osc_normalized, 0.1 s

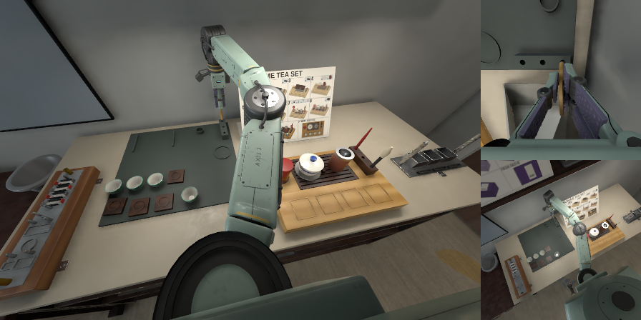R 898 -51 132, 0 0 -100, 100 0 0, 6. Base. Head -11 50. Camera 232 -14 529, 63 -12 -77, -19 -98 0

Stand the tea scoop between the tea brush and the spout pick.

[-0.111, -0.017, 0.030, 0.000, 0.000, 0.000, 0.99, 0.000, 0.000, 0.000, 0.000, 0.000]
